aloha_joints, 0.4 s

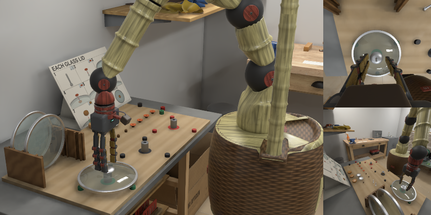R joints -28 22 22 104 0 31 38, 494 252 90, 0 0 -100, -17 -99 0, 56. Torso joints 253. Base. Camera -52 1391 772, 28 -89 -37, -95 -30 1
[-0.495, 0.389, 0.387, 1.816, 0.004, 0.548, 0.662, 0.42, 0.253, 0.000, 0.000, 0.000]

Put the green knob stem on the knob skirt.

[-0.374, 0.274, 0.376, 1.895, 0.006, 0.592, 0.525, 0.25, 0.253, 0.000, 0.000, 0.000]
